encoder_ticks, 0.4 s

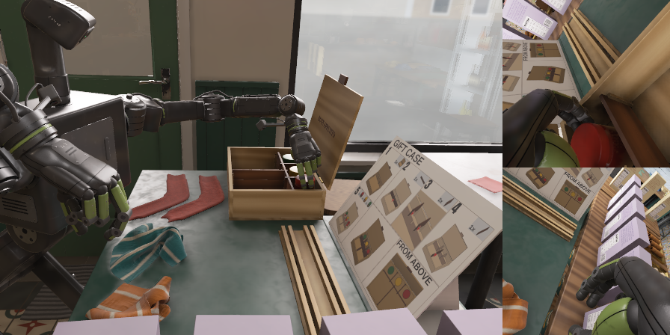R joints 131 82 -87 135 102 -88 42, 322 -263 1051, -1 1 -100, 97 26 0, 28, tips 15 25 124, 24 69 125, 6 69 125, -10 40 66, -22 39 59. L joints 75 68 -65 86 105 -67 -60, 529 366 895, 24 10 -97, -37 93 1, 49, tips 15 -13 124, 24 -77 126, 6 -77 126, -10 -43 56, -22 -41 51. Torso joints 311. Base. Camera 666 -646 1347, -27 88 -38, 95 30 4
3535,2977,1063,3586,3207,1049,2527,28,15,25,124,24,69,125,6,69,125,-10,40,66,-22,39,59,2898,2823,1304,3023,3248,1285,1365,49,15,-13,124,24,-77,126,6,-77,126,-10,-43,56,-22,-41,51,311,0,0,2048

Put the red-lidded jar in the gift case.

3535,2977,1063,3586,3207,1049,2527,28,15,25,124,24,68,125,6,69,125,-10,40,66,-21,39,59,2893,2824,1304,3022,3249,1289,1361,34,16,-40,119,23,-65,124,6,-63,122,-10,-43,56,-22,-41,51,311,0,0,2048
